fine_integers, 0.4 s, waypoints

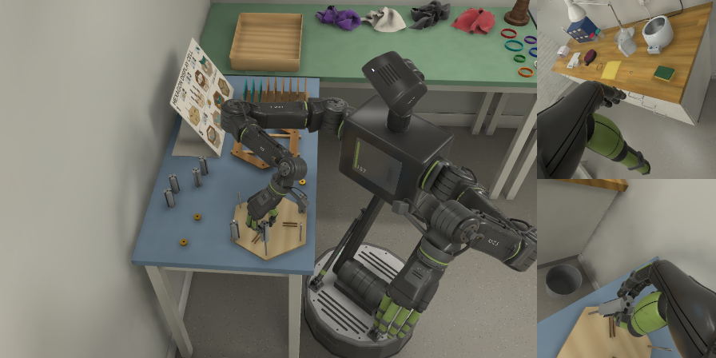R 439 -145 1018, -4 -3 -100, 94 -34 -3, 20, tips 15 26 124, 24 61 125, 6 62 126, -10 43 56, -22 42 51. L 523 341 1286, -1 0 -100, -100 0 1, 96, tips 15 12 123, 21 -106 124, 4 -106 125, -13 -107 122, -28 -104 102. Base. Camera 1022 507 2207, -46 -49 -75, -71 71 -3
43878,-14458,101756,-25713,-18013,810,2019,1519,2636,12429,2417,6139,12505,583,6172,12578,-1008,4342,5575,-2183,4157,5077,52335,34090,128642,22152,-22163,-163,9600,1508,1198,12309,2108,-10565,12424,399,-10619,12530,-1253,-10689,12154,-2813,-10438,10221,0,0,0

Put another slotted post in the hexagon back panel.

43910,-14411,100862,-25708,-18017,800,487,1561,3716,12168,2327,5649,12350,572,5641,12368,-1021,4370,5554,-2143,4157,5079,52344,34103,128633,22154,-22163,-165,9600,1508,1198,12309,2108,-10565,12424,399,-10619,12530,-1253,-10689,12154,-2813,-10438,10221,3,-11,0
